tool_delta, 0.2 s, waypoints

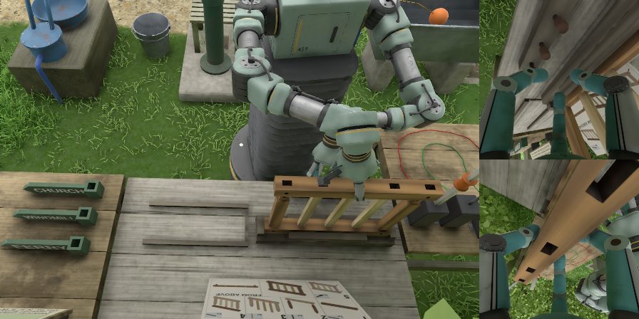R 319 734 370, 32 95 -2, 3 1 100, 44, tips 0 -37 147, 23 14 145, -22 14 145. L 297 984 503, -12 90 -42, 88 -10 -47, 35, tips 0 26 147, 22 -13 147, -22 -12 147. Base. Camera 1849, 2 86 51, 100 -3 0

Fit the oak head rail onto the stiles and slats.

R499500501500500500485t500518494i498489497m501488497 L511499503510510498501t500500500i500500500m500500500 B500500500
